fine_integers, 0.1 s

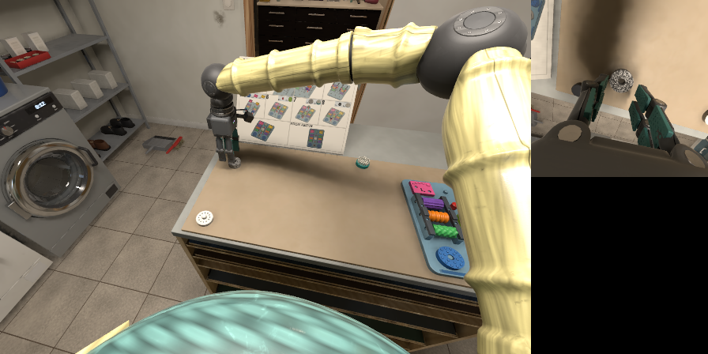R 616 332 67, 1 0 -100, -99 -17 -1, 47. Camera 125 27 541, 65 23 -73, 34 -94 0
61599,33225,6717,-23953,20217,-33,4681

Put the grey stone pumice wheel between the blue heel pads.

61662,32807,5997,-23950,20218,-34,5978
